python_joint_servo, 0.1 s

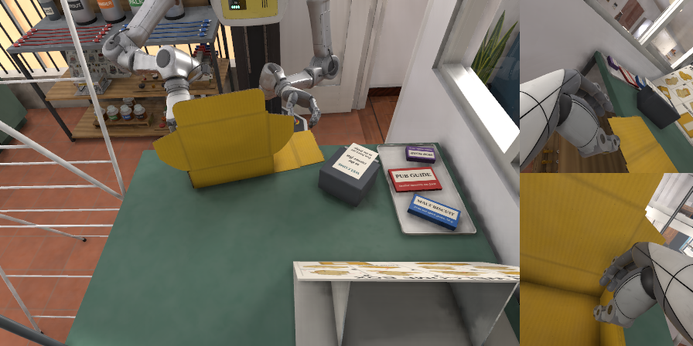R joints 52 43 -53 102 25 -65 75, 759 -130 105, 24 23 -94, 97 -5 23, 32, tips 15 26 134, 25 75 135, 7 74 136, -12 76 132. L joints 9 13 -44 106 -59 -90 160, 581 180 24, 96 -3 -29, -2 -100 5, 41, tips 14 -22 134, 25 -79 136, 6 -79 135, -11 -80 131. Torso joints 634. Base. Camera 1401 107 690, -66 -7 -75, -3 100 -7
right.servo_j([0.907, 0.744, -0.917, 1.789, 0.438, -1.140, 1.303])
right.gripper.move(0.032)
right.move_thumb(0.015, 0.026, 0.134)
right.move_index(0.025, 0.075, 0.135)
right.move_middle(0.007, 0.074, 0.136)
right.move_ring(-0.012, 0.076, 0.132)
left.servo_j([0.152, 0.230, -0.775, 1.855, -1.028, -1.568, 2.785])
left.gripper.move(0.041)
left.move_thumb(0.014, -0.022, 0.134)
left.move_index(0.025, -0.079, 0.136)
left.move_middle(0.006, -0.079, 0.135)
left.move_ring(-0.011, -0.080, 0.131)
torso.move(0.634)
base.move(0.000, 0.000, 0.000)

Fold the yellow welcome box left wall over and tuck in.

right.servo_j([0.966, 0.795, -0.968, 1.765, 0.623, -0.997, 1.059])
right.gripper.move(0.033)
right.move_thumb(0.014, 0.026, 0.134)
right.move_ring(-0.012, 0.075, 0.132)
left.servo_j([0.122, 0.246, -0.791, 1.735, -1.095, -1.486, 2.969])
